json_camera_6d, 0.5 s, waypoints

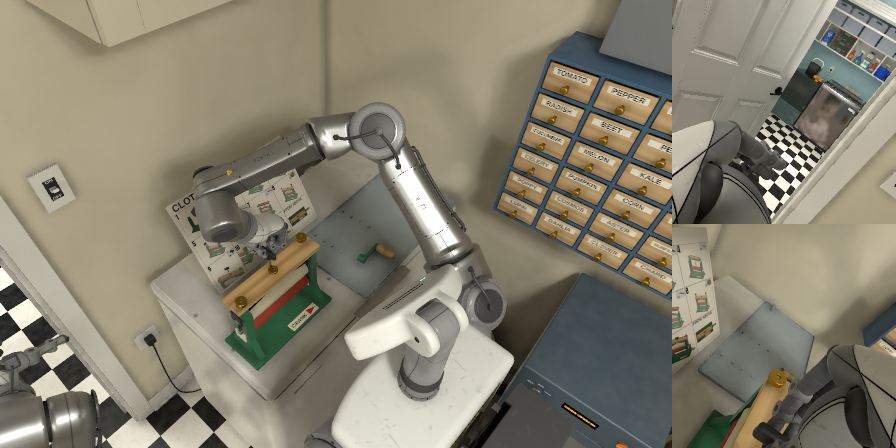R -158 63 1070, 0 68 73, 66 -55 52, 5, tips 17 41 134, 25 61 136, 7 61 135, -11 47 60. L -553 206 826, 0 -36 93, 100 -6 -3, 104, tips 9 10 133, 25 -112 135, 6 -113 135, -11 -113 131. Base. Camera 1124, 1 -68 -73
{"right": {"position": [-0.158, 0.063, 1.070], "rotation": [-0.751, -0.485, 0.449, 0.661, -0.546, 0.516], "gripper": 0.005, "thumb": [0.017, 0.041, 0.134], "index": [0.025, 0.061, 0.136], "middle": [0.007, 0.061, 0.135], "ring": [-0.011, 0.047, 0.060]}, "left": {"position": [-0.553, 0.206, 0.826], "rotation": [-0.067, -0.933, -0.354, 0.998, -0.061, -0.028], "gripper": 0.104, "thumb": [0.009, 0.010, 0.133], "index": [0.025, -0.112, 0.135], "middle": [0.006, -0.113, 0.135], "ring": [-0.011, -0.113, 0.131]}, "base": [0.000, 0.000, 0.000]}

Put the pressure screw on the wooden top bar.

{"right": {"position": [-0.156, 0.064, 1.072], "rotation": [-0.751, -0.488, 0.445, 0.661, -0.546, 0.515], "gripper": 0.000, "thumb": [0.016, 0.062, 0.126], "index": [0.023, 0.048, 0.131], "middle": [0.006, 0.053, 0.131], "ring": [-0.011, 0.047, 0.060]}, "left": {"position": [-0.553, 0.206, 0.825], "rotation": [-0.066, -0.933, -0.354, 0.998, -0.060, -0.027], "gripper": 0.104, "thumb": [0.009, 0.010, 0.133], "index": [0.025, -0.112, 0.135], "middle": [0.006, -0.113, 0.135], "ring": [-0.011, -0.113, 0.131]}, "base": [0.000, 0.000, 0.000]}
